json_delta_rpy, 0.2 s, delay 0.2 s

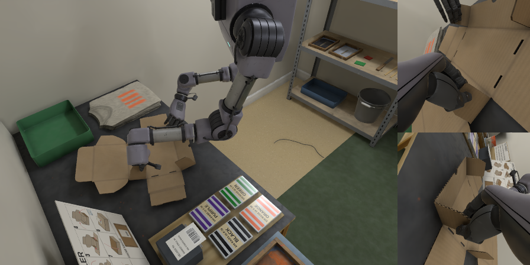R 320 -114 56, 56 4 -82, -2 100 3, 0, tips 15 39 124, 21 51 125, 5 51 124, -11 49 121, -28 48 109. L 470 119 64, 32 -3 -95, 24 97 5, 0, tips 17 -40 123, 21 -54 125, 5 -50 125, -11 -48 120, -28 -48 109. Base. Camera 288 878 978, -7 -71 -70, -99 15 -6

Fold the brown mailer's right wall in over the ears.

{"right": {"position": {"x": 6.8, "y": 0.1, "z": -2.0}, "rotation": {"roll": -0.5, "pitch": 5.6, "yaw": 1.0}}, "left": {"position": {"x": -7.4, "y": -0.3, "z": -3.2}, "rotation": {"roll": 0.0, "pitch": -4.3, "yaw": -0.2}}}
